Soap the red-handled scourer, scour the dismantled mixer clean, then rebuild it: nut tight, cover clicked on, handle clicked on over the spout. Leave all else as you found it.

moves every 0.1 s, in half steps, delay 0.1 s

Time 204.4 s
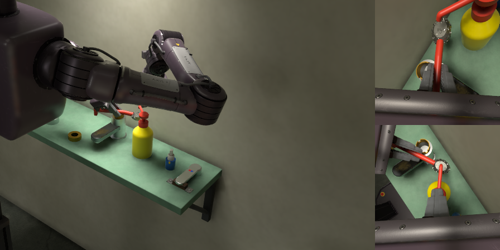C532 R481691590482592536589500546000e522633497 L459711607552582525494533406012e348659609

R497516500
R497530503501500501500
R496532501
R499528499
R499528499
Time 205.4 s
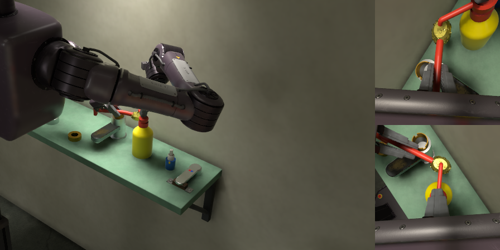C532 R481701590481591538589499546000e521637496 L459711607552582525494533406012e348659609

hold
R499514499 L477504499500512500500
R500498497496500498540 L449506494500528500500
R502478493496502498540 L427508490500544500500
R508460488497508500540 L413510486500558500500
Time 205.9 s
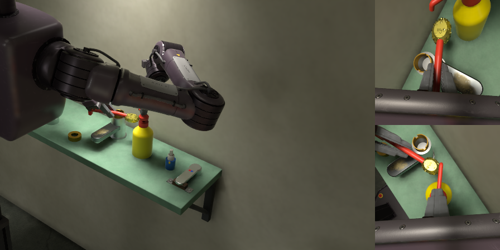C532 R481698590481591537589500546000e521636497 L452712606555582518481533408012e341657609

R524460473500526500540 L409514484500564500500
R539464460501544499540 L413518483500560500500
R550494448499564499529 L430522484500546500500
R554524447500578500500 L454528490499530501500
R551548452500582500500 L478530496499516501500
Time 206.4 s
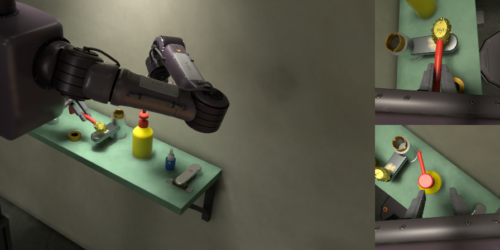C532 R491693581497592540600500507044e523632488 L431718603556582490438533429012e319644607

R545560460500584500500 L496526504
R536570465500584500500 L517514525501498501500
R530574465499582501500 L530504546503498503500
R527568468500566500500 L535504557504498504500
R523554474500546500500e494518511 L531504553504498504500
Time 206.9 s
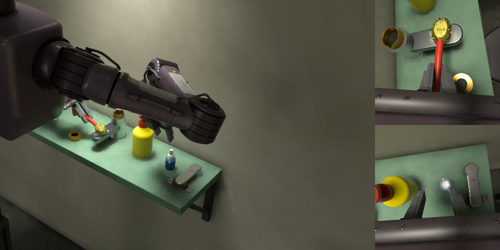C532 R502710571525592531576501435044e521638485 L434722610556582487435533431012e322646608

R511530482500526500500e498506510 L504504510504496504500
L475502466505496506500
L457504439
L458504444502500506500
L488504487504500507500
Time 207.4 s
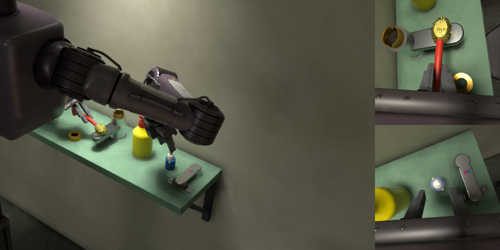C532 R504716568530592526565501424044e520640486 L431722606555583490436534431012e321646608

L521506532
L538504558502498506500
R501502501 L534504553504496507500
L505504512505496506500
L472504466
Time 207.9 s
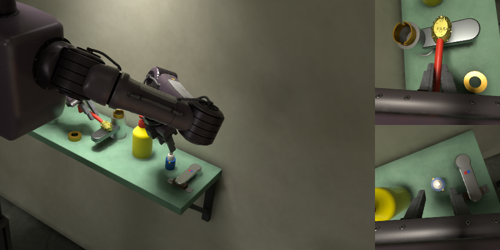C532 R504716568530592526565501424044e520641486 L437722615552585492435533431012e328647610

L455504441505498506500
L458504444
L488504487504500507500
L521506532504500507500
L538504558505498506500
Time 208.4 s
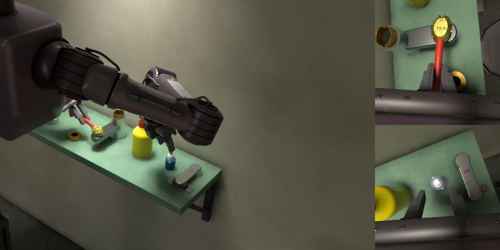C532 R504716568530592526565501424044e520641486 L431722607550586494435533431012e322646608

L532504552
L504504510504496504500
L472502466505496506500
L455504441505498506500
L455504441
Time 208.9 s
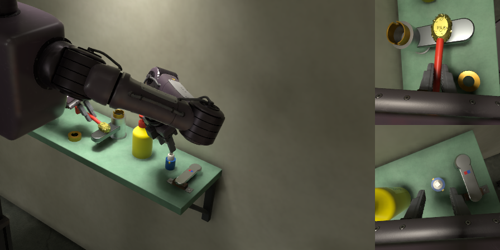C532 R504716568530592526565501424044e520641486 L434722610548588498436533431012e327647610

L471504461502500506500
hold
hold
hold
L496482514503498503500
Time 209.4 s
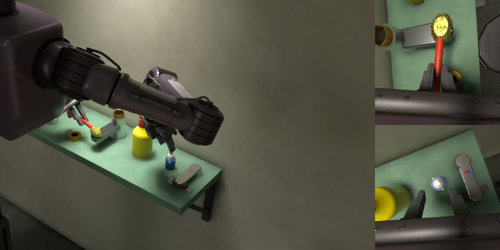C532 R504716568530592526565501424044e520641486 L429722604547588498436533431012e322646608

L494462535503492503500
L492462563501488501500
L486480587501486501500
L481508597501482501500
L480536589501482501500
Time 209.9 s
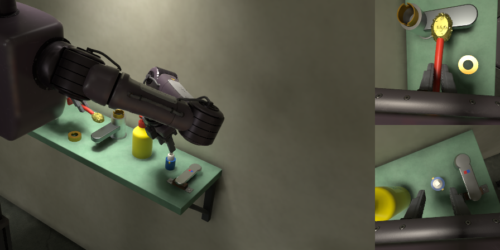C532 R504716568530592526565501424044e520641486 L427716620545589504442532425012e322643610

L481558578501482501500
L485568567503484500500
L488562550503488500500
L491550532501492499500
L493534514500494500500
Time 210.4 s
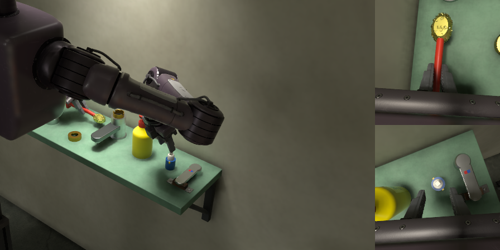C532 R504716568530592526565501424044e520641486 L423732639543590511452532418012e324646609

L497520503
hold
L499502499
hold
hold
R507516505500500497500 L499500499501500501518
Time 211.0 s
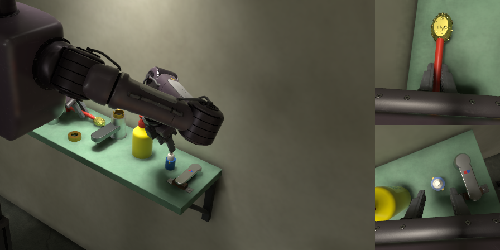C532 R504716568530592526565501424044e520641486 L423736640543589511454532417012e325648609

R514532509
R515538511
R514536509501500499500
R511534506
R510528505501500499467
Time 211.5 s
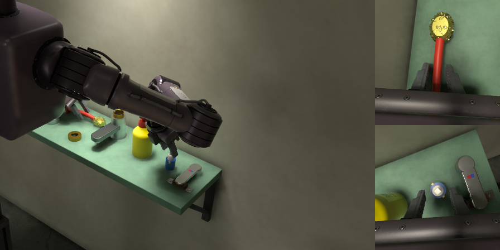C532 R507724571531591526565500424044e519643487 L423736640543590511454532417030e325648609

R505518503
R501508501
hold
hold
hold
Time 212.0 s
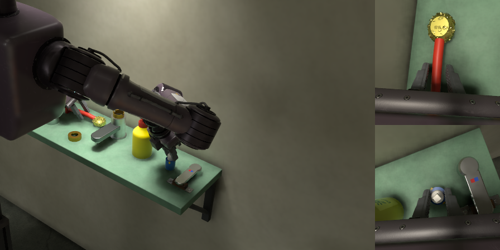C532 R509729572532591527565500424022e519644487 L423736640543590512454533417030e325648609

hold
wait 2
R496470504500494500500 L490480495498468504500
R490440509500488500500 L482462492497436508534
R482418516500482500500 L485458486495422510500
R476408521500476500500 L490462482494416508500
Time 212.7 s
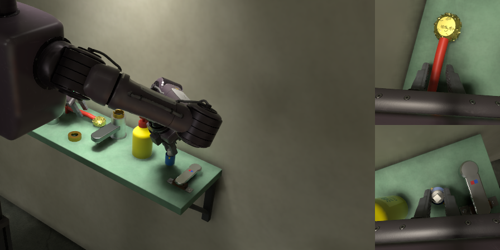C532 R508723573530591528568500427021e520643487 L421732639536591520474530408030e324648609

R473404527499472501500e511464528 L497466481493414507500
R473408530499470501500e514444533 L500472479491418505500
R474422525500474500500e514440528 L501478480491430505500
R476438518500478500500e508450525 L500484482493442504500e567502518
R478444517500480500500e506456522 L501486480493448504500e563454541
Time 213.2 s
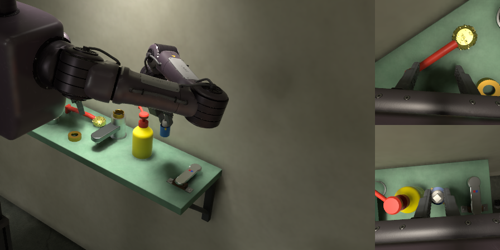C532 R501699580522591535584500446021e523631493 L420724635511595530542523412064e338654610

R472438522500476500500e503448524 L501484477491442502500e569414554
R466428528500470500500e501436528 L500482476490432501500e572400548
R457424536500468500500e496428535 L497484473490422498500e569412533
R446424542500466500500e492424542 L498484470490416498500e558428521
R438436547500464500500e484428549 L495484467489414496500e547442511
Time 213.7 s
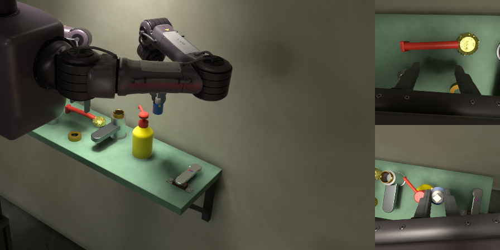C532 R493681588513591539595500469021e524615500 L420720629494597524585518450064e354634621

R432460553500466500500e480450555 L494488463491414492500e529452506
R430494554500466500500e478484562 L492494461492416491500e517458504
R430528554500466500500e479514561 L492502461492416491500e511458501
R435554550501468501500e481536560 L495510461494414490500e507462505
R442570543501468501500e480548553 L498516464496414490500e500484500
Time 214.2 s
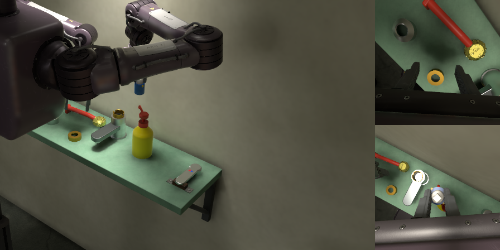C532 R475675602500591540600500501021e518605515 L419718619488599507596510525064e361620623

R448576541503470500500e479546548 L501520465499416490500e484512500
R451580538503474500500 L501522462501414489500e480532499
R455574534501478499500 L501520459501418489500e477530499
R463560527500482500500 L503516458504422489500
R473538518501490501500 L504510465503440492500
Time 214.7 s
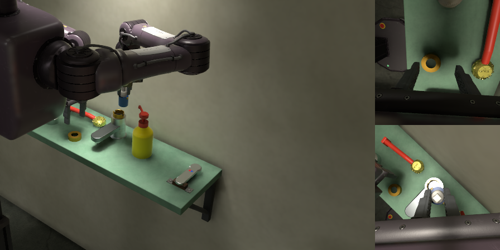C532 R461695614489591539596500528021e512616528 L419724609496600499549503587064e357622623

R488516505501496501500 L501504480502470496500
R499502499
hold
L501498499
hold
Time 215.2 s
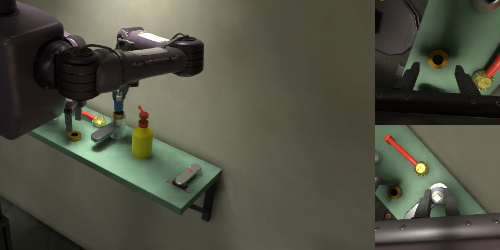C532 R457701617486591539595500532021e509619531 L420725605500600500524500597064e355626623

hold
R500504497501498499500
R499510496
R500514494501498501500
R500516497501498501500
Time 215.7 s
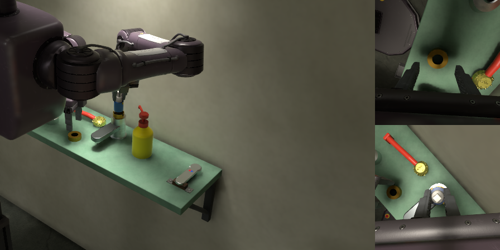C532 R457702617487591539594500533021e510619531 L420725605500600500524500597064e355626623

R500516497
R500516497
R500510497
hold
hold
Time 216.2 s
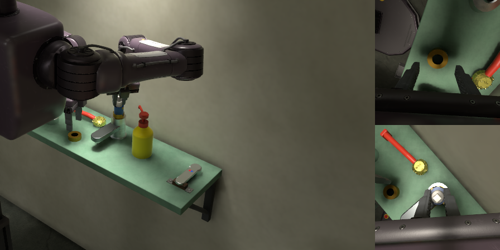C532 R458706617486591539594500534021e510622531 L420725605500600500524500597064e355626623

hold
hold
R499510499
R499524499
R499534496
R500542497499500499500
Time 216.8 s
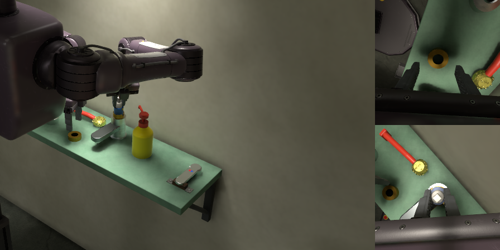C532 R457708617486590540594500534021e509622531 L420725605500600500524500597064e355625623

R500548497
R500548497
R500536497
hold
hold
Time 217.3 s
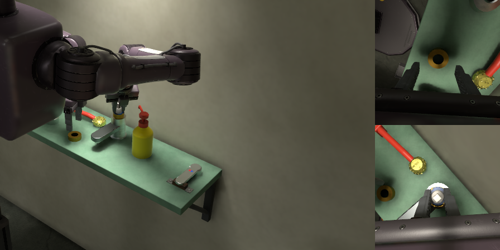C532 R457713617486590540594499534021e508626532 L420725605500600500524500597064e355626623

hold
R499510496 L500518503
R499500496497500500515 L500538503499498501500
R499498496 L499544501
L499540499
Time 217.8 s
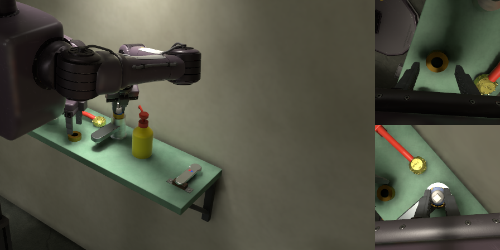C532 R457713617486591540594500534021e508626532 L420731606499600499523501597064e356628623

L499536496
L499530496501500499471
L499520499
R500498497 L499510499
hold
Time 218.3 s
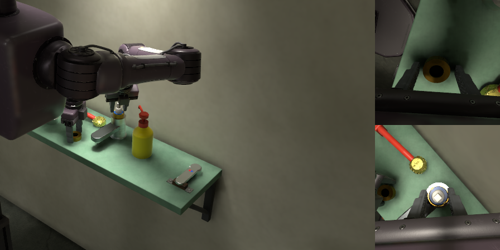C532 R457713617486591539594500534036e508625532 L420739606500600500523500597060e357633622

hold
hold
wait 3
R506468492 L508472501500488500500
R515438484500500500524 L520444504500472500500e512474505
R532420469 L529424506501454501500e518470505
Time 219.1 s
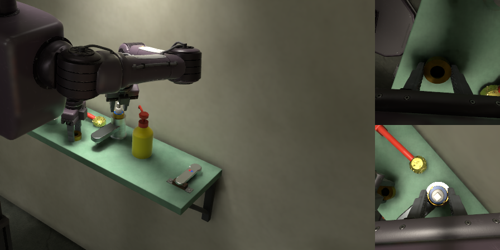C532 R458711616486591539594500534036e509624531 L420737606500600500520500598046e357632622

R548420452500502500500 L538414507501442501500e520474504
R563430442500508500500 L545410508500432500500e528458505
R572442436500516500500 L546410510500426500500e541430504
R579458435500522500500 L549414513499424501500
R583472434500526500500e517492456 L551418516500424500500e552418492
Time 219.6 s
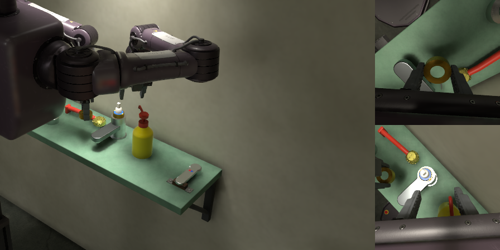C532 R472691604489591540596500528060e519614515 L431715609500600500464500593046e363620623

R586492434500530500500e521496415 L554434516500428500500e557418486
R588510433503532500500e515504409 L561448518500436500500e558454484
R583530434501534501500 L566484514500444500500e560500484
R577546440500536500500 L566512514501452499500e568520480
R574560445500536500500 L559520512500462500500
